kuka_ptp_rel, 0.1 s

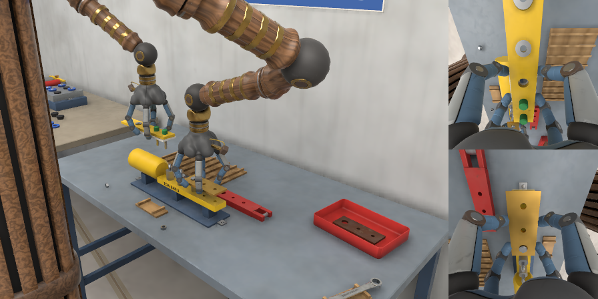R joints 28 64 -121 106 54 -71 -43, 472 -7 114, 0 0 -100, -71 71 0, 78, tips 0 -50 178, 48 3 178, 3 48 178, -48 -2 178. L joints 57 89 -131 115 68 -54 -69, 522 322 195, 0 0 -100, 71 70 0, 80, tips 0 50 178, 50 -1 178, 1 -49 178, -49 2 178. Torso joints 634. Base. Camera -339 -927 735, 65 65 -38, 71 -71 0

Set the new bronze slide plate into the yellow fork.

R: PTP_REL {A1 -0.19, A2 -0.63, A3 -0.42, A4 -1.12, A5 -0.46, A6 0.70, A7 -0.29}
R: GRIP(63.2)
L: PTP_REL {A1 -0.02, A2 -0.04, A3 -0.03, A4 -0.03, A5 -0.05, A6 0.01, A7 0.03}
L: GRIP(64.6)
